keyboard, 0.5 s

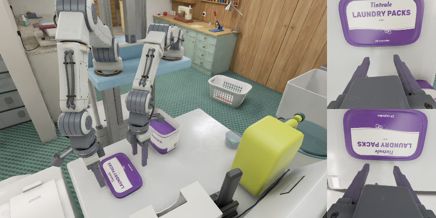R -198 560 391, 7 100 5, 52 1 -85, 54. L -70 552 469, -3 100 -2, -62 0 79, 54. Camera 595, 2 58 82, 100 -3 0

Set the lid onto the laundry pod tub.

R> f5 s2 q2 L> a4 f8 s1 e1
